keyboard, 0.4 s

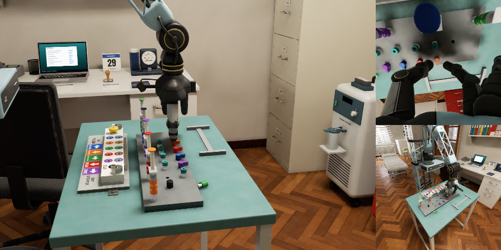R -46 399 1064, -1 100 6, 0 -6 100, 23, tips 0 -24 176, 30 125 157, 0 22 178, -30 125 157. Camera 466, 0 34 94, 100 1 0

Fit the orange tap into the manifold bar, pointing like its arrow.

> f5 x1
